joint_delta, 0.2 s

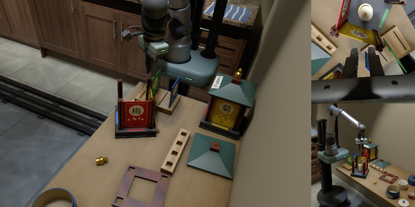R joints 31 15 44 105 -11 64 51, 488 54 238, 0 1 -100, -55 -83 -1, 17. Torso joints 495. Camera 1120 321 686, -71 -27 -65, -41 91 8

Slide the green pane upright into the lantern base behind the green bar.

R557419518589559472361501
